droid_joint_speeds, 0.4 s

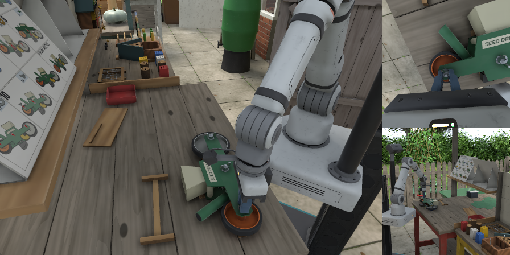R joints -81 22 113 0 45 49, 137 466 75, 0 0 -100, 53 -85 0, 15. Torso joints 453. Base. Camera 51 865 568, 41 -71 -57, -87 -50 0

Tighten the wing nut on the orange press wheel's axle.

[0.00, 0.00, 0.00, 0.00, 0.00, 0.00, 0.62, 0.000, 0.000, 0.000, 0.000]
